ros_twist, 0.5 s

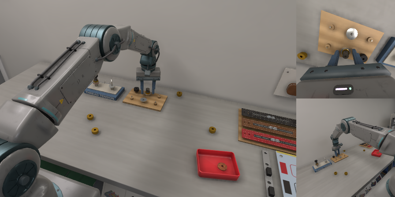R 750 -49 854, -1 -1 -100, -38 93 0, 42. Base. Camera -73 -326 1435, 77 26 -58, 33 -94 3

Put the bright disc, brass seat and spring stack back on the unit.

twist: {linear: {x: -0.001, y: 0.000, z: -0.005}, angular: {x: 0.00, y: 0.00, z: 0.00}}
gripper: {position: 0.023}
cmd_vel: {linear: {x: 0.000, y: 0.000}, angular: {z: 0.000}}
